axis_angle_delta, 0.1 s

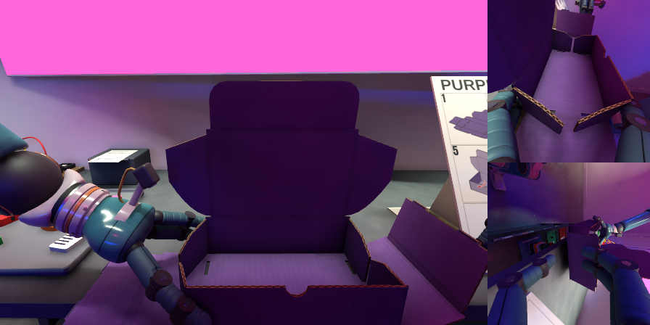R 411 -282 67, 2 89 -46, 0 46 89, 38, tips 0 -28 145, 12 27 146, -12 27 146. L 450 43 34, -1 -88 -47, -100 -3 8, 126, tips 0 82 142, 12 -75 145, -12 -71 146. Base. Head 0 17. Camera 201 0 246, 96 0 -30, 0 -100 0

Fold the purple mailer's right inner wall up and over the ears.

right position: 0.1 0.6 -0.3; rotation: -0.66 0.56 0.50 0.6; gripper: 3.8; thumb: 0.0 0.1 0.0; index: 0.0 0.0 0.0; middle: 0.0 0.0 0.0
left position: -0.1 0.0 -0.1; rotation: -0.64 0.73 -0.24 0.3; gripper: 12.3; thumb: 0.0 -1.0 0.4; index: 0.0 0.0 0.0; middle: 0.0 1.8 0.4
base: 0.0 0.0 0.0
